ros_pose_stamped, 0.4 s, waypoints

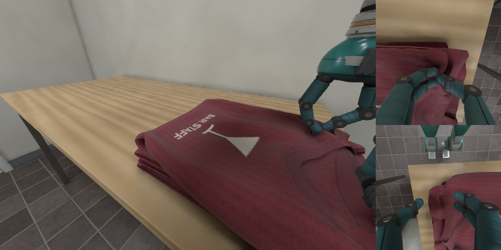R 316 -92 114, 0 7 -100, 2 100 7, 58, tips 0 -38 146, 12 37 147, -12 37 147. L 519 -56 92, -2 2 -100, -1 -100 -2, 0, tips 0 6 142, 12 -9 145, -12 -8 145. Base. Head 32 29. Camera 183 48 220, 75 46 -48, 52 -85 0
right_pose: {position: {x: 0.3162, y: -0.0918, z: 0.1135}, orientation: {x: 0.009, y: 0.999, z: 0.036, w: 0.001}}
right_gripper: {position: 0.0581}
right_thumb: {thumb_x: 0.0000, thumb_y: -0.0380, thumb_z: 0.1455}
right_index: {index_x: 0.0115, index_y: 0.0373, index_z: 0.1468}
right_middle: {middle_x: -0.0115, middle_y: 0.0372, middle_z: 0.1467}
left_pose: {position: {x: 0.5189, y: -0.0560, z: 0.0916}, orientation: {x: -1.000, y: 0.005, z: 0.009, w: 0.010}}
left_gripper: {position: 0.0000}
left_thumb: {thumb_x: 0.0000, thumb_y: 0.0058, thumb_z: 0.1419}
left_index: {index_x: 0.0115, index_y: -0.0089, index_z: 0.1447}
left_middle: {middle_x: -0.0115, middle_y: -0.0076, middle_z: 0.1446}
base: {forward: 0.0000, left: 0.0000, turn_left: 0.000}
head: {pan: 0.551, tilt: 0.498}

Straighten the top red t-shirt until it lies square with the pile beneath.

right_pose: {position: {x: 0.3162, y: -0.0919, z: 0.1135}, orientation: {x: 0.005, y: 0.999, z: 0.034, w: -0.001}}
right_gripper: {position: 0.0584}
right_thumb: {thumb_x: 0.0000, thumb_y: -0.0378, thumb_z: 0.1455}
right_index: {index_x: 0.0115, index_y: 0.0369, index_z: 0.1468}
right_middle: {middle_x: -0.0115, middle_y: 0.0367, middle_z: 0.1466}
left_pose: {position: {x: 0.5273, y: -0.0574, z: 0.0916}, orientation: {x: -1.000, y: 0.006, z: 0.008, w: 0.010}}
left_gripper: {position: 0.0004}
left_thumb: {thumb_x: 0.0000, thumb_y: -0.0151, thumb_z: 0.1295}
left_index: {index_x: 0.0115, index_y: 0.0100, index_z: 0.1354}
left_middle: {middle_x: -0.0115, middle_y: 0.0104, middle_z: 0.1350}
head: {pan: 0.550, tilt: 0.498}
